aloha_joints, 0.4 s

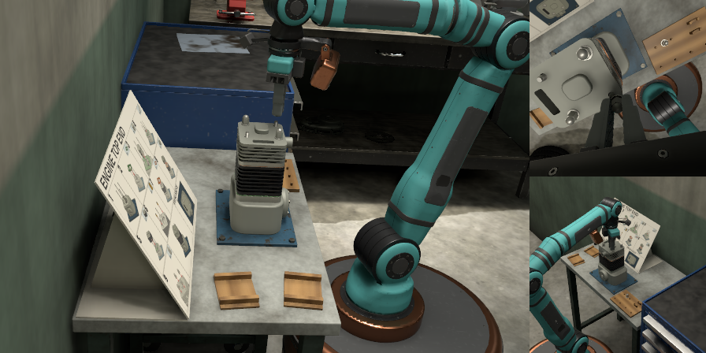R joints -10 -24 111 0 93 -150, 402 62 252, -1 0 -100, -33 -94 0, 12. Camera 665 1305 728, -17 -88 -45, -98 15 9
[-0.180, -0.415, 1.933, 0.001, 1.629, -2.623, 0.11]

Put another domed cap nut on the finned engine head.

[-0.193, -0.410, 1.940, 0.009, 1.615, -2.644, 0.00]
